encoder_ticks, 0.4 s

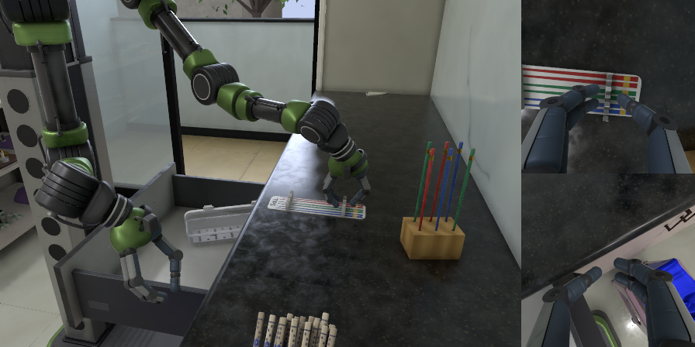R joints 52 -9 119 51 -97 62, 421 -460 248, 52 -24 -82, -42 -91 0, 17, tips 0 -17 146, 12 16 146, -12 16 146. L joints -29 45 46 -32 -62 -148, 704 -34 232, -1 25 -97, 100 0 -1, 24, tips 0 21 145, 12 -20 146, -12 -20 147. Torso joints 603. Base. Camera 719 -968 727, -22 88 -42, 97 24 -1
2642,1946,3403,2630,944,2758,17,0,-17,146,12,16,146,-12,16,146,1716,2556,2568,1679,1338,364,24,0,21,145,12,-20,146,-12,-20,147,603,0,0,2048

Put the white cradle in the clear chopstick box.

2642,1946,3403,2630,944,2758,17,0,-18,145,12,16,146,-12,17,147,1717,2560,2542,1673,1359,378,24,0,21,145,12,-20,147,-12,-20,147,603,0,0,2048
